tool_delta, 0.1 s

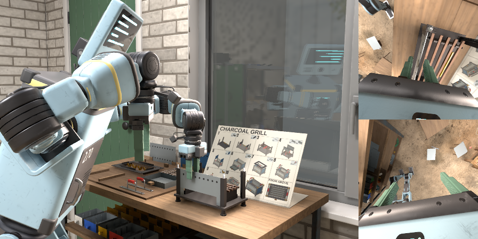R -91 177 882, 1 100 0, -3 0 -100, 110. L 51 362 1339, 0 100 0, 68 0 74, 28. Base. Camera 482, 0 11 99, 100 0 0

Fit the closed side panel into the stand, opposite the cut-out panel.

R500500500 L501501474500500500500 B500500500
